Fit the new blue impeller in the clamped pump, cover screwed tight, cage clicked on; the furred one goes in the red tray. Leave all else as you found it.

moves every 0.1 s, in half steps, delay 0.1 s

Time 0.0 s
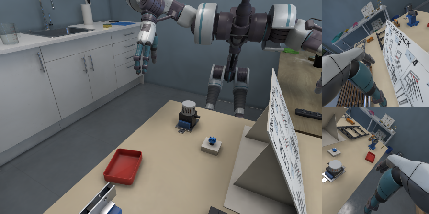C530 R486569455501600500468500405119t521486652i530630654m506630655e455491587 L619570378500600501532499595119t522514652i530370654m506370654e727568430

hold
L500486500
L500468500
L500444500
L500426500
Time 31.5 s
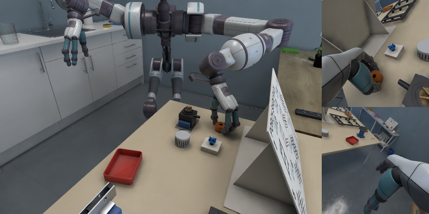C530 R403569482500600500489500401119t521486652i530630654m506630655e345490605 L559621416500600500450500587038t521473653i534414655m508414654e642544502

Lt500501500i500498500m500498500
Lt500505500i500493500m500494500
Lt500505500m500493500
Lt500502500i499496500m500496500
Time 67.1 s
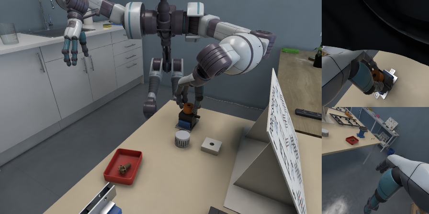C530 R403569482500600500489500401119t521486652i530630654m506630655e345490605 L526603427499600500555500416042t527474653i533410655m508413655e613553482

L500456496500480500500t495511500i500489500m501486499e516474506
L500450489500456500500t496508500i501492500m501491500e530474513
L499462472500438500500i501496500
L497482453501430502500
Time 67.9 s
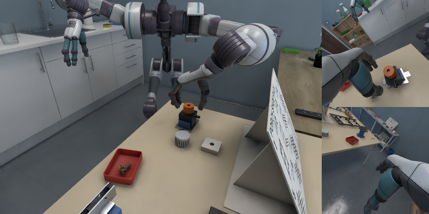C530 R403569482501600500489500401119t521486652i530630654m506630655e345490605 L525596412501600501598499479065t522485653i534399655m509399655e621548486

L496516436496428502500e517496510
L496516436496430502500e515492509
L494516441496448502500e499492498
L494514446496472502500
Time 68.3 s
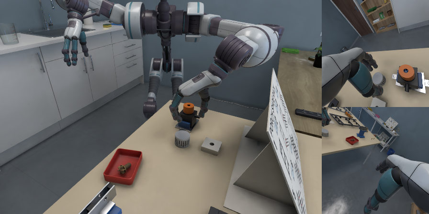C530 R403569482500600500489500401119t521486652i530630654m506630655e345490605 L524599399501600501597499525065t522485653i534399655m509399655e622547487

L496512465
L499504483498496501500
hold
hold
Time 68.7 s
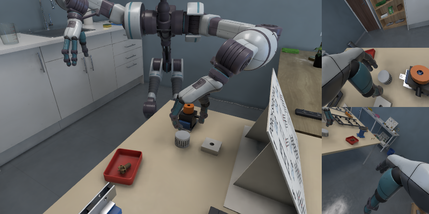C530 R403569482500600500489500401119t521486652i530630654m506630655e345490605 L523600394500600501596500530065t522485653i534399655m509399655e620547486

hold
hold
L485520505t499498500i500502500m500502500
L474540509t500495500
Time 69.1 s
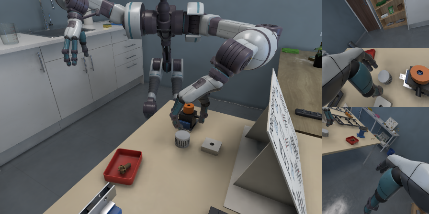C530 R403569482500600500489500401119t521486652i530630654m506630655e345490605 L522601395500600500595500530065t522484653i534399655m509399655e619548486

L472560510t500498500i500501500
L479564507i500501500m500501500e492522497
L489558505
L496544502t500499500i500502500m500502500
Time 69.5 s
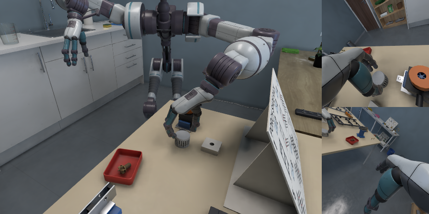C530 R403569482500600500489500401119t521486652i530630654m506630655e345490605 L517614396500600501596499530061t522482653i534401655m509401655e617553485

L500530500t500496500i500505500m500505500
L500522500i500505500m500505500
L500514500t500496500i500505500m500505500
Lt500496500i500506500m500505500
